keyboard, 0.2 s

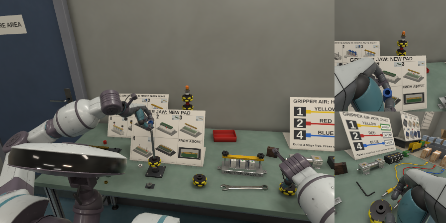R 492 731 780, -10 93 36, 96 0 27, 21, tips 24 30 133, 25 87 135, 9 54 93. L -107 520 998, 55 83 -5, -9 0 -100, 7, tips 24 -38 133, 27 -74 136, 8 -56 79. Base. Camera 798, -3 41 91, 100 6 0

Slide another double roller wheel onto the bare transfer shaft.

L> f10 q4 x7 middle 0 0 -1
